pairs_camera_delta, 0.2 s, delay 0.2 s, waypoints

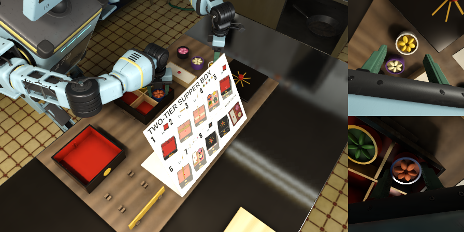R -64 -94 1233, 0 59 81, 99 -8 6, 57. L 183 -264 1288, 1 58 82, -15 81 -57, 74. Base. Camera 1000, 0 -58 -81

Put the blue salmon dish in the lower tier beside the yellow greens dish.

R: position x=+0 y=+0 z=+0 rotation rx=+0.7 ry=-0.5 rz=+0.1 grip=+4 | L: position x=+0 y=+0 z=+0 rotation rx=+0.0 ry=+0.4 rz=+0.3 | base forward=-1 left=+0 turn_left=+0.0
